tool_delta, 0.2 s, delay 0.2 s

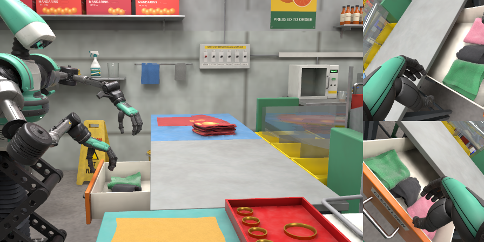R -313 432 1429, 5 100 1, 91 -5 41, 50, tips 15 14 124, 21 79 126, 4 80 125, -13 80 121, -27 82 109. L -243 340 1691, 0 100 -1, -88 0 48, 50, tips 15 -14 124, 21 -80 125, 4 -79 125, -12 -80 121, -28 -82 109. Base. Camera 1240, 0 17 99, 100 0 0

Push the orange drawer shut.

R506495499500500500501t500500500i500501500m500500500r500500500l499500499 L494501494500499504499t500500500i500500500m500499500r500500500l500501500 B500500500
